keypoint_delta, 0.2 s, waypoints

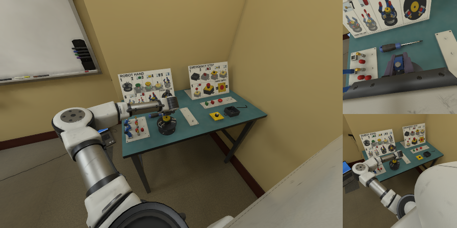R -51 482 599, -23 71 66, 95 0 33, 19. Base. Head -26 41. Camera 1452, 0 65 76, 100 0 0

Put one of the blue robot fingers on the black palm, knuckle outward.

R500496496490500496510500504 B500501500 E501500
